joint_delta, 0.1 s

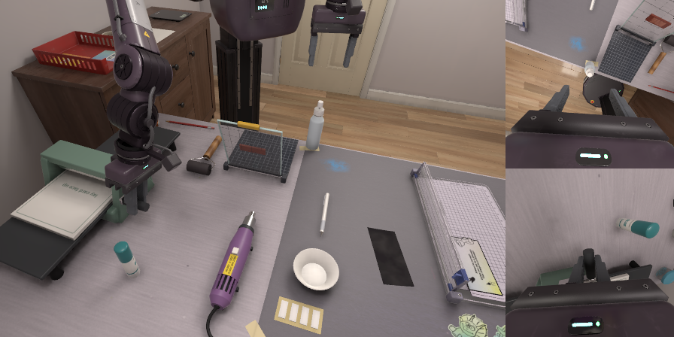R joints -54 132 11 77 -45 19 75, 520 -558 77, 8 -22 -97, 65 -73 22, 19. L joints 132 6 -113 94 -69 40 147, 449 -25 271, 0 0 -100, -50 -87 0, 77. Torso joints 689. Camera 995 -544 564, -64 36 -67, 47 88 2

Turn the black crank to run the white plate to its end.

R593499466567466501509497 L501503501503499500501500 T499
